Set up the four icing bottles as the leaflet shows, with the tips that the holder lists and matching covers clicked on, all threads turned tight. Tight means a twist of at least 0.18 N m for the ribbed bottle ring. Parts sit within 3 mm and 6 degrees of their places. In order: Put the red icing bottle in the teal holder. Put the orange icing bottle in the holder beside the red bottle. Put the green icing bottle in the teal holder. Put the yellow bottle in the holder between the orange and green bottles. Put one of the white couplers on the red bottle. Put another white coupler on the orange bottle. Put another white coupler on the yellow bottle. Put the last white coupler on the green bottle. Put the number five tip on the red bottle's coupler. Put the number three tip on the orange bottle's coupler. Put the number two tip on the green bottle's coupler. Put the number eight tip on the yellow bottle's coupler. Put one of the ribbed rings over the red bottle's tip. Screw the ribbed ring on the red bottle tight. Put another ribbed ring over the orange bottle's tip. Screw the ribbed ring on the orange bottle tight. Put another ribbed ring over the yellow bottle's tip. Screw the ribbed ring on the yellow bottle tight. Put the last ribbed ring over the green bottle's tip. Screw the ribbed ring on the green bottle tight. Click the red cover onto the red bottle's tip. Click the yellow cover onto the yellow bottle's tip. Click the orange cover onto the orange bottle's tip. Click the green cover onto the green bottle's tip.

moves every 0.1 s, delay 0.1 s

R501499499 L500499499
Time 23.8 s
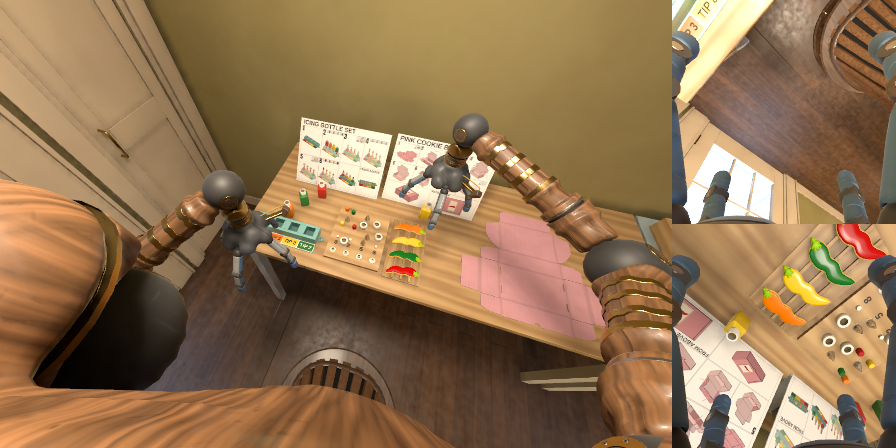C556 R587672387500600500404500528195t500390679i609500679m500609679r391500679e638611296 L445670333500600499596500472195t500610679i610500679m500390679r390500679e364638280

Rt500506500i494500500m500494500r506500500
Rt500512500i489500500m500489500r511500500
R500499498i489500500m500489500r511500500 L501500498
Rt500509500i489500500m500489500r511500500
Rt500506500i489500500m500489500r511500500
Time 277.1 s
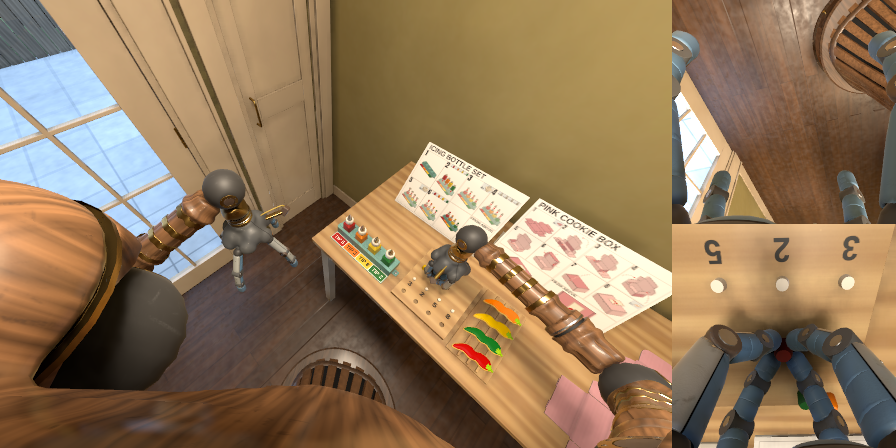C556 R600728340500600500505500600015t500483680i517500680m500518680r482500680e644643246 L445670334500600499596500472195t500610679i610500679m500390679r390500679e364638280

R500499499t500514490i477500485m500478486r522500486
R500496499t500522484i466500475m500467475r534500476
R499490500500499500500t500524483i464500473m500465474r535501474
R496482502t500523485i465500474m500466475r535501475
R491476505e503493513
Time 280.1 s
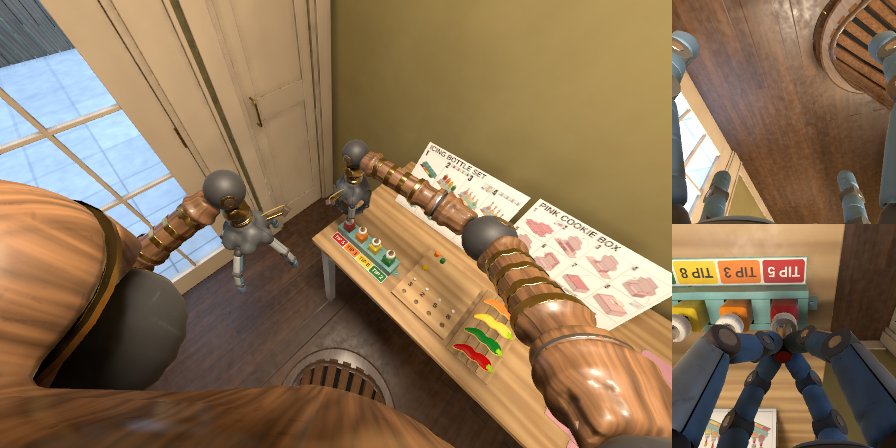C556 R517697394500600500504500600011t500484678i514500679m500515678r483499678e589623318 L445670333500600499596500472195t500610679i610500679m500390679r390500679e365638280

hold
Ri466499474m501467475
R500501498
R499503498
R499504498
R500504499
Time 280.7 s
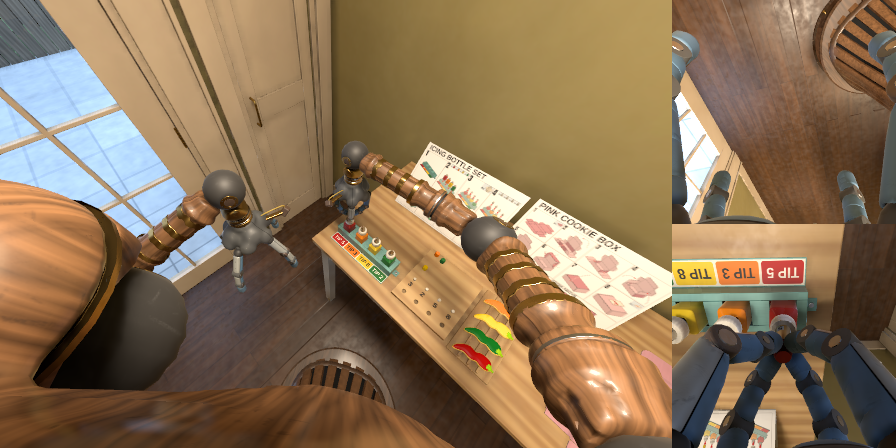C556 R516698394500600500504500600011t500484678i514499679m500515678r483500678e588624318 L445670333500600499596500472195t500610679i610500679m500390679r390500679e365638280

R501505499
R501505498
R501505498
R501504499500500500500
R501504499
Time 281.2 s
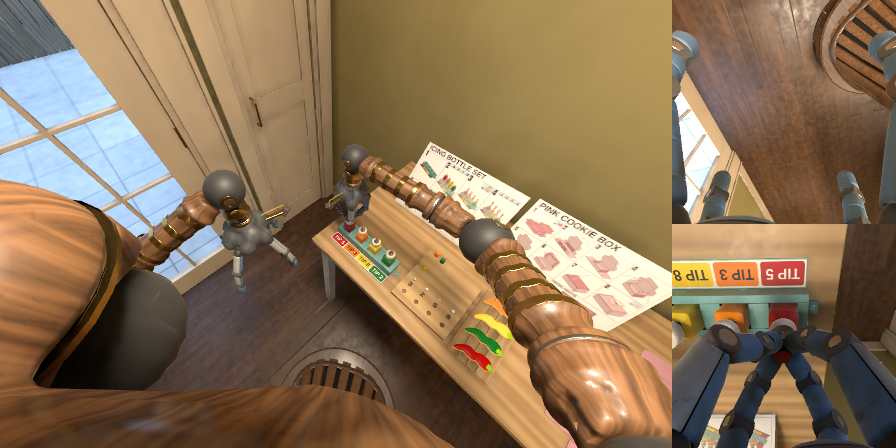C556 R516702394500600500504500600011t500484678i514499679m500515678r483500678e588625317 L445670333500600499596500472195t500610679i610500679m500390679r390500679e365638280

R501505498
R501506498
R501508498
R501511498
R501512498
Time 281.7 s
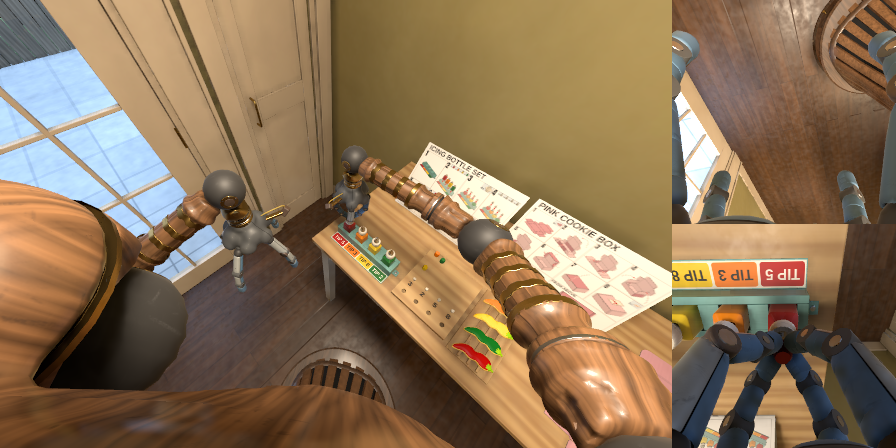C556 R516703394500600500504500600011t500484678i514499678m500515678r483500678e587625318 L445670333500600499596500472195t500610679i610500679m500390679r390500679e365638280

R501511499
hold
hold
R501507498t500512493i481500489m500482489r519500489
R501504498t500501500i499500500m500499500r501500500
R501504498t500499500i501500500m500501500r499500500e500498502
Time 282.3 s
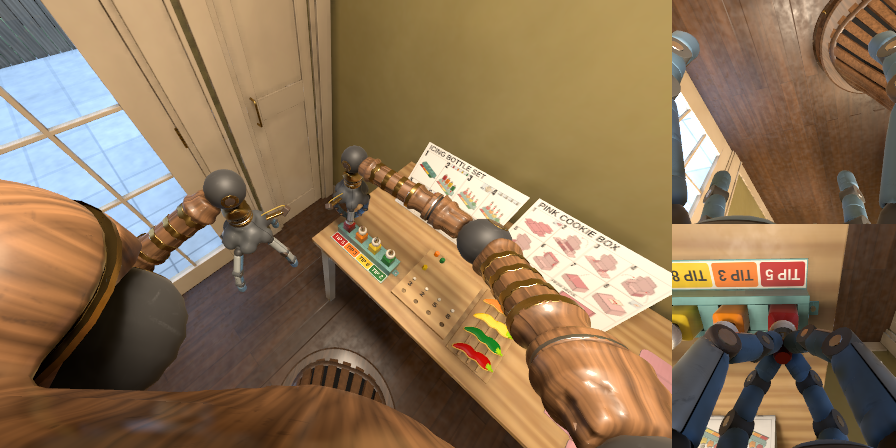C556 R516703395500600500504500600011t500484678i515499678m500515678r483499678e587625318 L445670334500600499596500472195t500610679i610500679m500390679r390500679e365638281

R501504498t500499500i501500500m500501500r499500500e499498502
R501504498500501500500t500498499i501500499m500502499r499500499
Rt500498499i502500499m500502499r498500499
Rt500495500i507500500m500506500r495501500
R501499498t500494500i509501500m500506501r494501500
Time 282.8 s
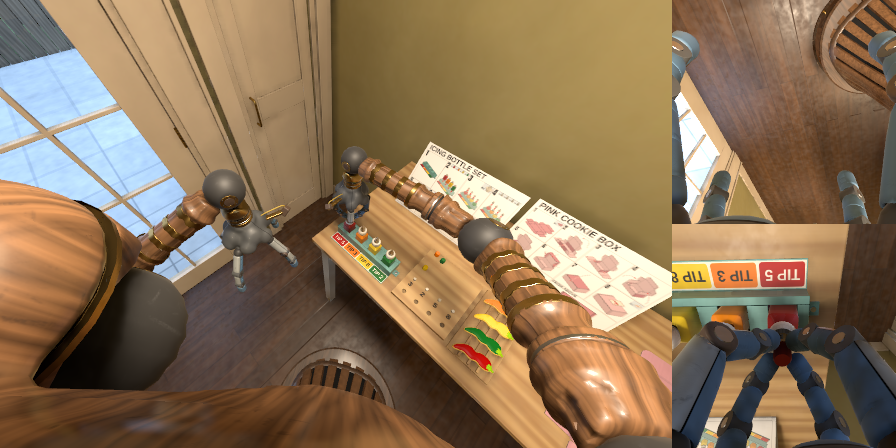C556 R516704394500600500504500600017t500481678i517499678m500518677r481499678e587625317 L445670333500600499596500472195t500610679i610500679m500390679r390500679e365638280

R501494498t500497501i506501501r496501501
R501489498500499500500i502501501
R505483496r500500501
R510480493r501500500
R520483487
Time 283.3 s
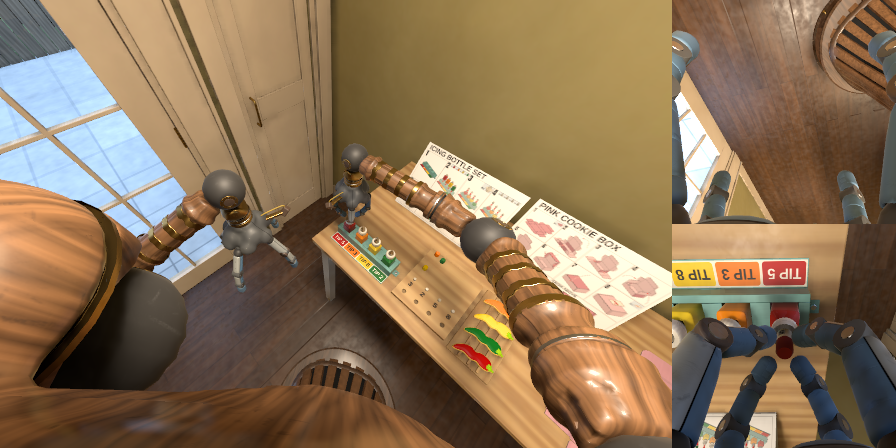C556 R517699393500600500504500600027t500476679i524500679m500523678r475500679e589624317 L445670333500600499596500472195t500610679i610500679m500390679r390500679e365638280

R531488481e531504487
R539494476e536508481
R542498473e537510477
R543501472e536510474
R544500473e535509472
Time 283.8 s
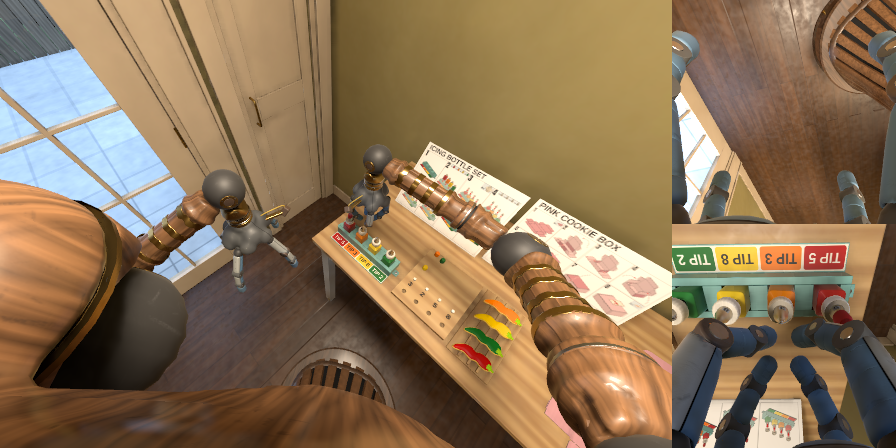C556 R534694383500600501503499600027t500476679i524500679m500523678r476500679e607628308 L445669333500600499596500472195t500610679i610500679m500390679r390500679e365638280

R544500473e533508471
R544501473499499500500e532507470
R544503473e530507468
R543506473e527507467
R541514475e523508467
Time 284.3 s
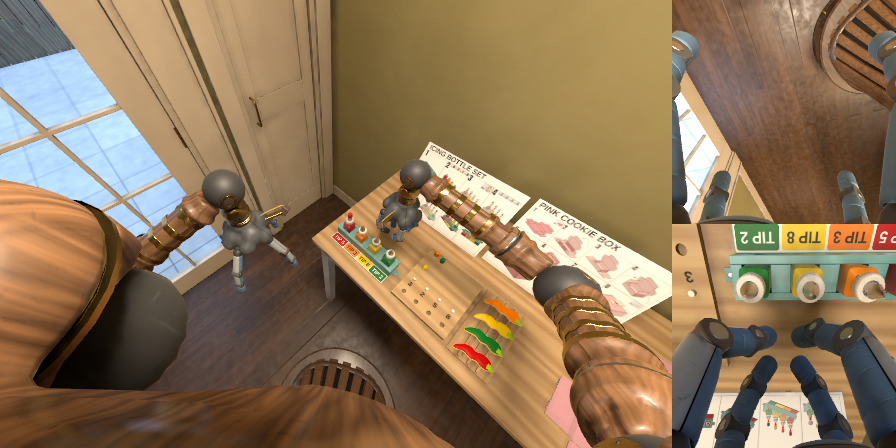C556 R558694369500600501503499600027t500476679i524500679m500523678r476500679e627633290 L445670333500600499596500472195t500610679i610500679m500390679r390500679e365638280

R538523476e519509467
R536528477e515509468
R534530479
R533531480
R531530480
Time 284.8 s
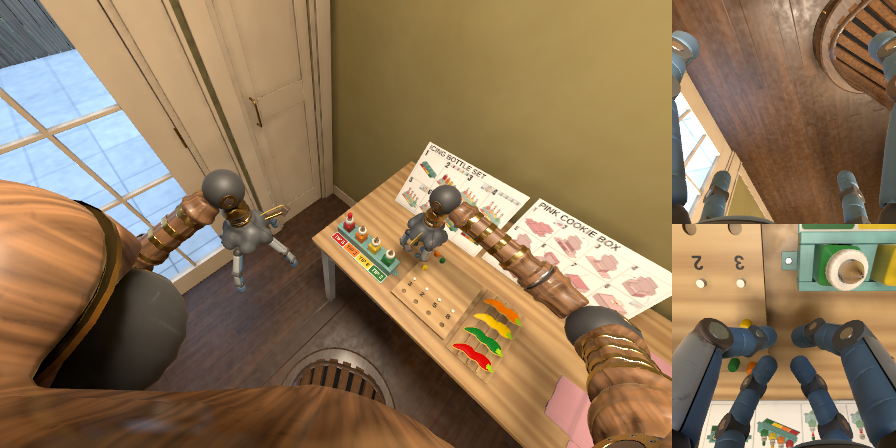C556 R578707357500600500502500600027t500476679i524500679m500523678r476500679e637639270 L445670333500600499596500472195t500610679i610500679m500390679r390500679e364638280

R524527484
R516523489e503503488
R508517494
R503511498
R500505499500499500500
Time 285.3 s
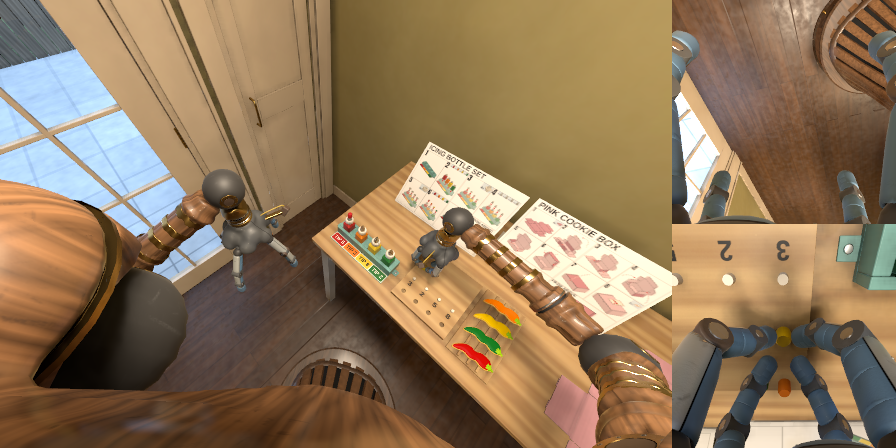C556 R590721350500600500503500600027t500476679i524500679m500523678r476500679e640642259 L445669334500600499596500472195t500610679i610500679m500390679r390500679e364638280

hold
hold
R501504499
R501509499
R500511499
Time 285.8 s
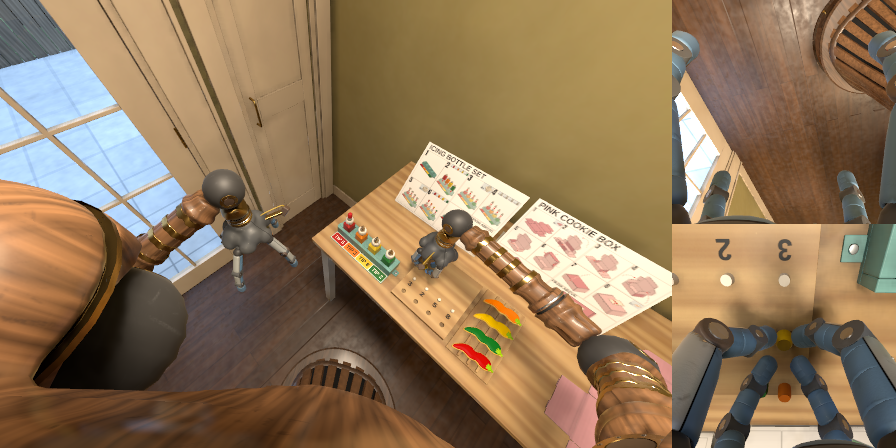C556 R590724350500600500502500600027t500476679i524500679m500523678r476500679e640643258 L445670333500600499596500472195t500610679i610500679m500390679r390500679e364638280

R500509499
R500505499
hold
hold
hold
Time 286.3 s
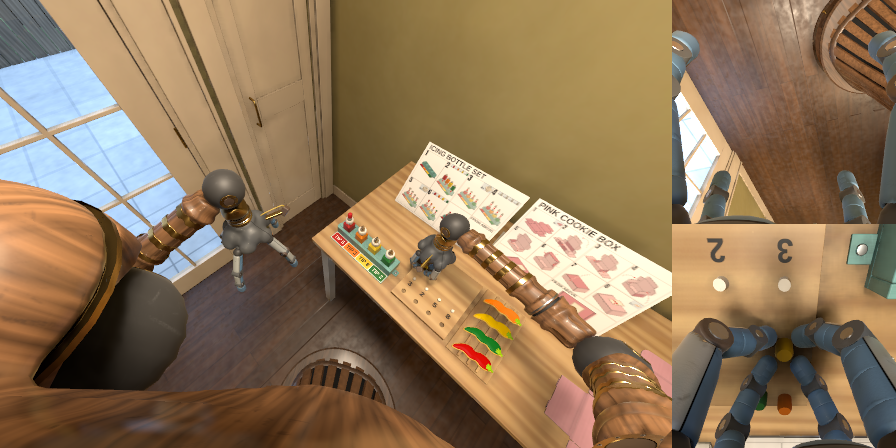C556 R590728350500600500502500600027t500476679i524500679m500523678r476500679e638644258 L445670333500600499596500472195t500610679i610500679m500390679r390500679e364638280

Rt500505500i495500500m500496501r505500500
hold
R500499500500501499500t500505500i494500500m500495500r505500500
Rt500505500i494500500m500494500r506500500
Rt500505500i494500500m500494500r506500500
R501500499t500505500i494500500m500494500r506500500
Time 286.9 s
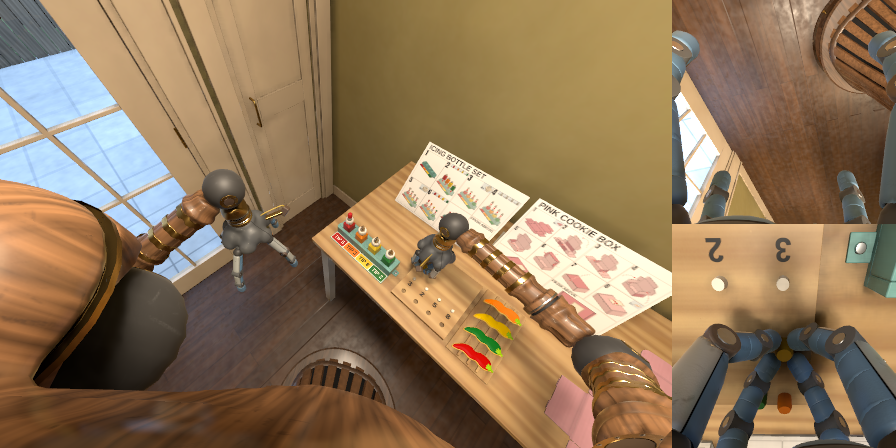C556 R590728350501600500503500600016t500483679i518500680m500518680r482500680e638644259 L445670333500600499596500472195t500610679i610500679m500390679r390500679e364638280

Rt500509495i486500492m500487492r513500492
R501500499t500517488i473500481m500474482r526500482
R500497499t500524482i464500471m500465472r535500472
R498490499i465500473m500466474r534500474
R495481501500499500500t500523485i466500475m500467476
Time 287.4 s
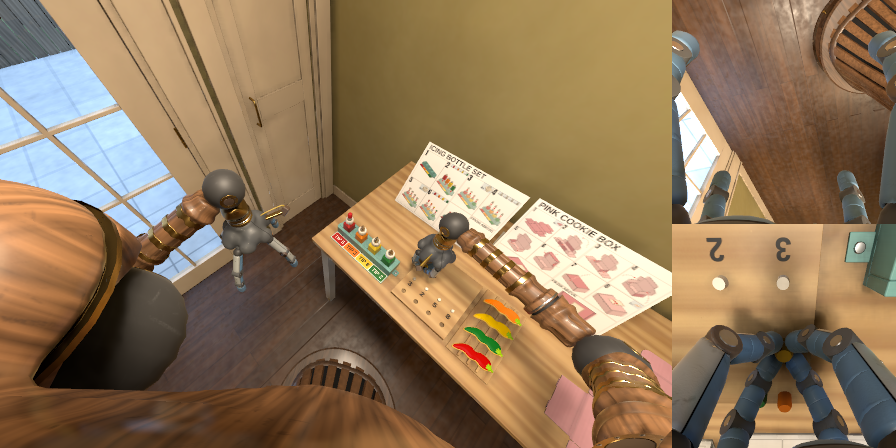C556 R590727350501600500503500600011t500485678i515500679m500516678r484500678e638644258 L445670333500600499596500472195t500610679i610500679m500390679r390500679e364638280

R490474503t500522485r533500476e503492510
R481469506e500492517
R474465508e496492522
R471462510500500500500e494492526
R470462510e492491528
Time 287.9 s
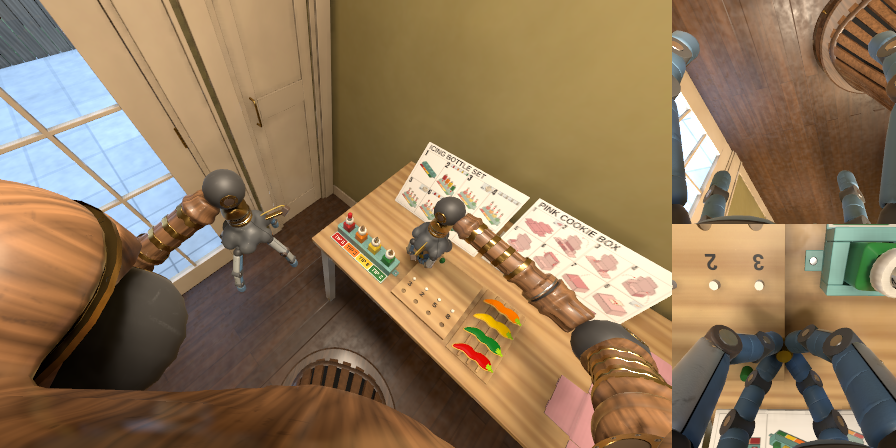C556 R580710353501600500502500600011t500485678i515500679m500516678r484500678e638640265 L445670333500600499596500472195t500610679i610500679m500390679r390500679e364638280

R469464510e490491529
R469467511e487491531
R464475513e482493533
R458485514e477494534
R456493515e473496533
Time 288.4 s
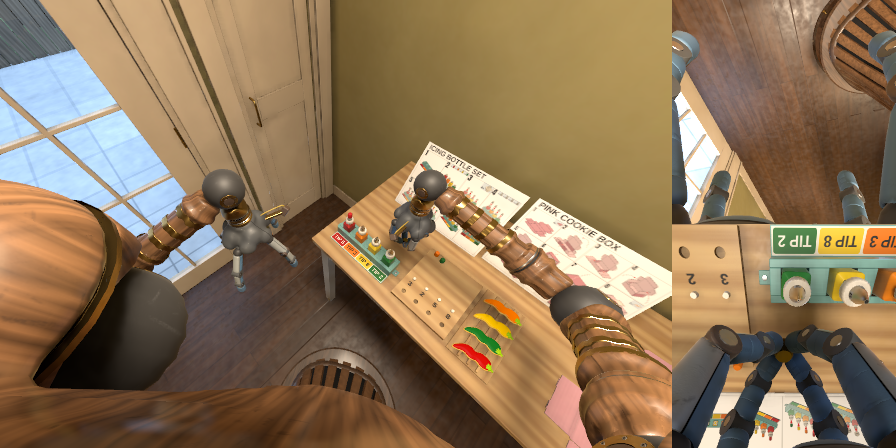C556 R561693360501600500502500600011t500485678i515500679m499516678r484500678e632635282 L445669333500600499596500472195t500610679i610500679m500390679r390500679e364638280

R458499515501500500500e472498529
R465504512e475499522
R475508508e481501514
R487509504e489503506
R496509500e495503501
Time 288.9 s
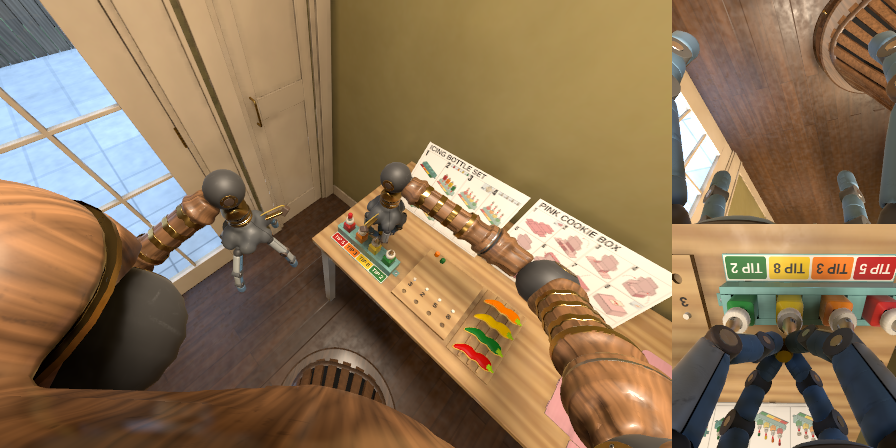C556 R542695367501600500502500600011t500485678i515500679m499516678r484500678e618634296 L445670333500600499596500472195t500610679i610500679m500390679r390500679e365638280

R500505499
hold
hold
hold
R500500498
R499502498
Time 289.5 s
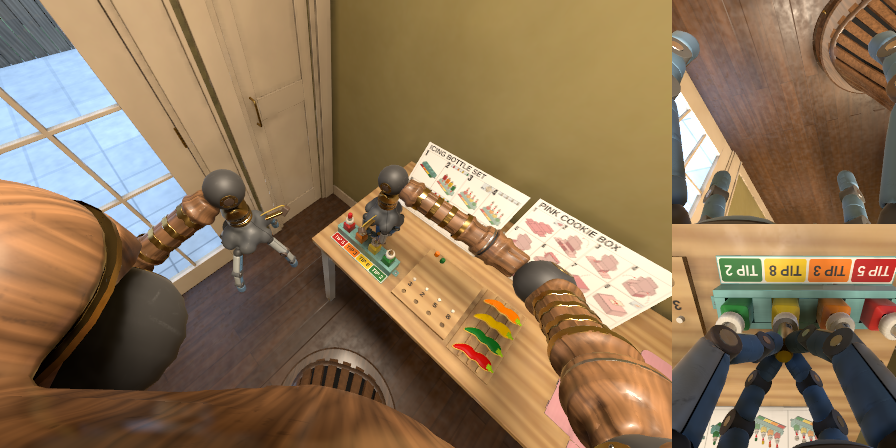C556 R542697368501600500502500600011t500485678i515500679m499516678r484500678e617635296 L445670333500600499596500472195t500610679i610500679m500390679r390500679e365638280

R498503499
R499504499
R501505499
R501505498
R501504498
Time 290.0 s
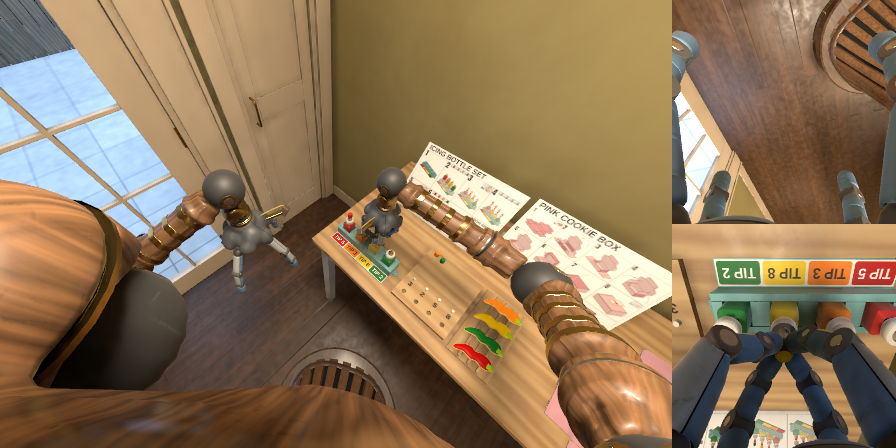C556 R541700367501600500502500600011t500485678i515500679m499516678r484500678e616636296 L445670333500600499596500472195t500610679i610500679m500390679r390500679e365638280

R501504499
R501505499
R500505499
R500505498t500522486i466499475m501467476r533501476
R500507498
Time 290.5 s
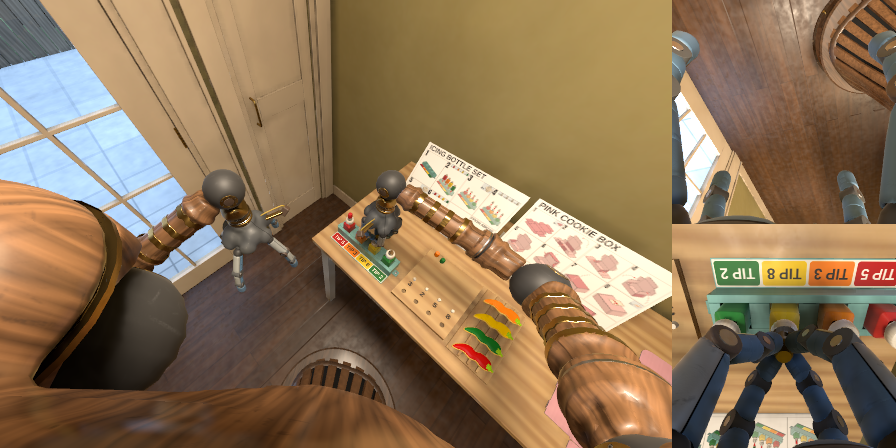C556 R541702368501600501502499600011t500485678i515500678m499516678r484500678e616637295 L445670333500600499596500472195t500610679i610500679m500390679r390500679e365638280

R500509499
R500512498
R501512498
hold
R500511498
